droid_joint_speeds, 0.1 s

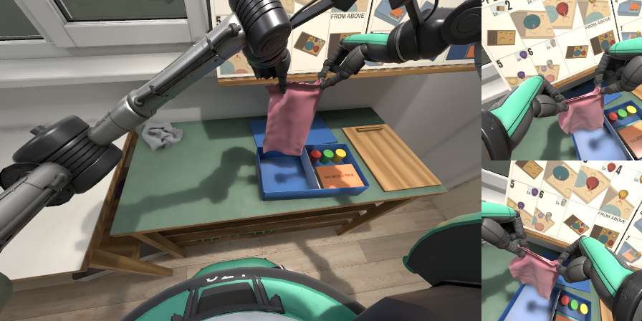R joints 23 60 6 126 68 -79 43, 469 -262 349, 14 38 -91, 99 -5 12, 0, tips 14 42 122, 19 54 124, 6 45 63, -10 43 56, -22 42 51. L joints 74 5 -61 102 32 -90 79, 475 -164 346, 8 -39 -92, -99 6 -11, 0, tips 16 -42 126, 18 -55 127, 6 -45 63, -11 -43 55, -22 -42 50. Torso joints 283. Base. Head -8 49. Camera 113 -12 568, 58 -9 -81, -14 -99 1

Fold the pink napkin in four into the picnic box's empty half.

[-0.47, -0.19, 0.30, -0.08, -0.23, 0.38, -0.38, 1.00, 0.000, 0.000, 0.000, 0.000, 0.000, 0.000, 0.000, 0.000, 0.000, 0.000, 0.000, 0.000, 0.000, 0.000, 0.000, -0.05, -0.12, -0.21, -0.26, -0.31, 0.35, -0.01, 1.00, 0.000, 0.000, 0.000, 0.000, 0.000, 0.000, 0.000, 0.000, 0.000, 0.000, 0.000, 0.000, 0.000, 0.000, 0.000, 0.001, 0.000, 0.000, 0.00, 0.00, 0.00]
